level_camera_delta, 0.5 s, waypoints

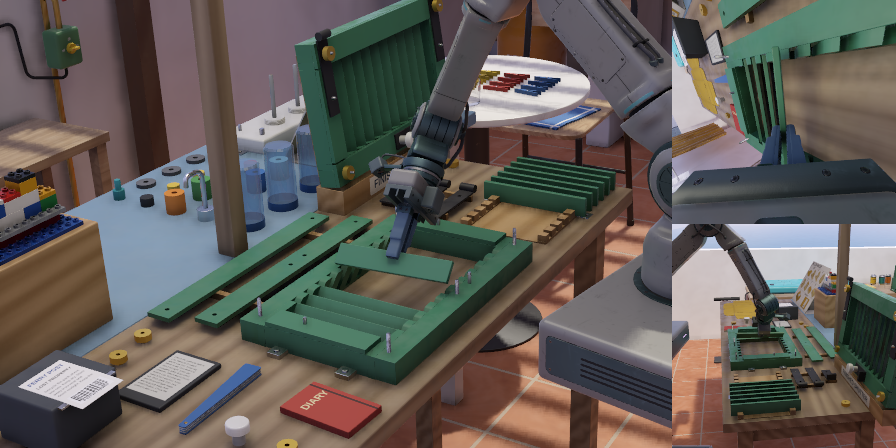R 49 751 1590, -35 71 -61, 40 70 58, 7. Base. Camera 1608, -2 40 92, 100 6 0

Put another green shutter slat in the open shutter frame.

R494509493500500500493 B500500500
